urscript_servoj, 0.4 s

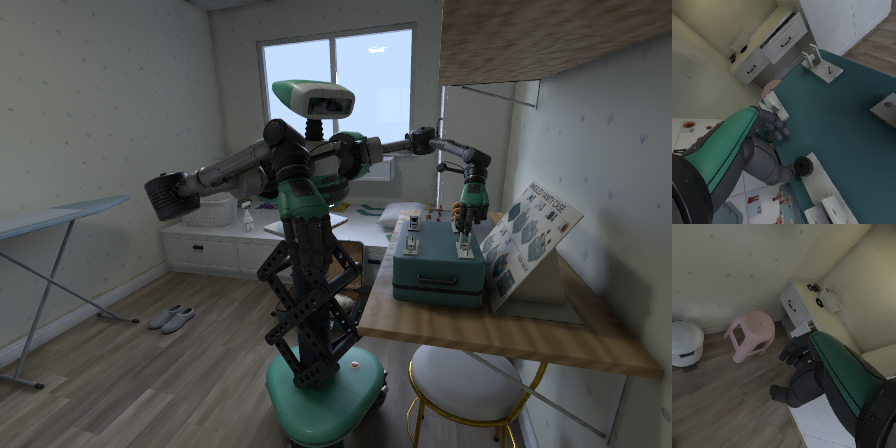R joints 134 98 -107 115 -114 87 -131, 424 -490 1116, 1 1 -100, 82 -57 0, 42, tips 15 18 125, 21 75 125, 4 76 125, -12 76 122, -28 78 109. L joints 108 42 -107 88 125 -52 -42, 527 78 1015, -1 -1 -100, -23 97 -1, 46, tips 10 -14 124, 24 -75 126, 6 -75 125, -10 -40 66, -21 -39 59. Torso joints 284. Base. Camera 753 -881 1336, -56 77 -30, 81 58 -4
servoj([2.3309, 1.7142, -1.8692, 2.0122, -1.9930, 1.5222, -2.2886]) # right
rq_move(143) # right
set_thumb([0.015, 0.018, 0.125]) # right
set_index([0.021, 0.075, 0.125]) # right
set_middle([0.004, 0.076, 0.125]) # right
set_ring([-0.012, 0.076, 0.122]) # right
set_little([-0.028, 0.078, 0.109]) # right
servoj([1.8794, 0.7268, -1.8624, 1.5445, 2.1741, -0.9113, -0.7311]) # left
rq_move(134) # left
set_thumb([0.010, -0.014, 0.124]) # left
set_index([0.024, -0.075, 0.126]) # left
set_middle([0.006, -0.075, 0.125]) # left
set_ring([-0.010, -0.040, 0.066]) # left
set_little([-0.021, -0.039, 0.059]) # left
set_torso([0.284])
set_base([0.000, 0.000, 0.0000])

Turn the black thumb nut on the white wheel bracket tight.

servoj([2.3324, 1.7156, -1.8672, 2.0162, -1.9927, 1.5255, -2.2877]) # right
set_thumb([0.015, 0.019, 0.124]) # right
servoj([1.9231, 0.7555, -1.9026, 1.6567, 2.1492, -0.8570, -0.6598]) # left
rq_move(145) # left
set_thumb([0.017, -0.019, 0.124]) # left
set_ring([-0.010, -0.041, 0.066]) # left
set_base([0.000, 0.000, -0.0001])
